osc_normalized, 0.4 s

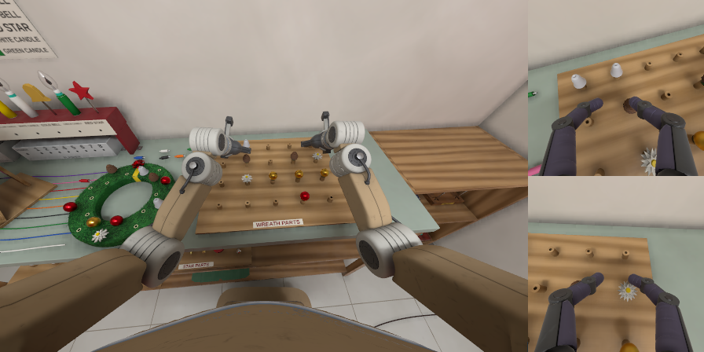R 623 -192 98, 69 5 -72, 7 -100 0, 36, tips 0 -26 146, 0 26 147. L 594 97 99, 68 -14 -72, -21 -98 0, 38, tips 0 28 146, 0 -27 147. Base. Head 0 50. Camera 101 -2 541, 64 0 -77, 0 -100 0

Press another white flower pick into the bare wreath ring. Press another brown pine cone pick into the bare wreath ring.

[0.001, 0.005, 0.001, -0.004, 0.000, 0.000, 0.43, 0.000, 0.000, 0.000, 0.000, 0.000, 0.000, 0.000, 0.005, -0.001, 0.000, 0.000, 0.000, 0.39, 0.000, 0.000, 0.000, 0.000, 0.000, 0.000, -0.007, -0.062, -0.051, 0.000, 0.000]
